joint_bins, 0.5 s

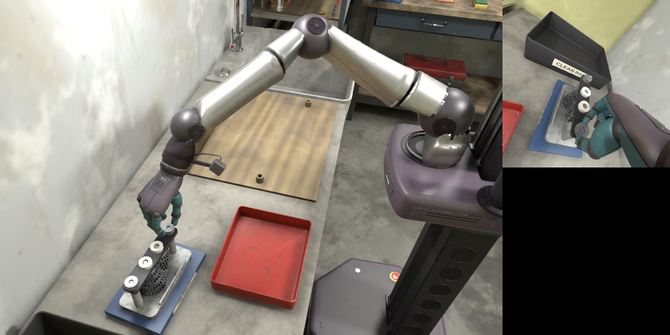R joints 11 70 61 69 -42 37 -28, 643 294 991, 0 0 -100, 42 91 0, 13, tips 15 26 124, 15 64 125, 6 45 69, -10 42 62, -21 40 56. Torso joints 772. Base. Camera 357 810 1697, 13 -72 -68, -98 -20 1

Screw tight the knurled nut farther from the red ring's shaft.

128 128 128 128 128 128 128 43 116 122 129 137 134 130 128 128 128 128 128 128 128 128 128 128 128 128 128
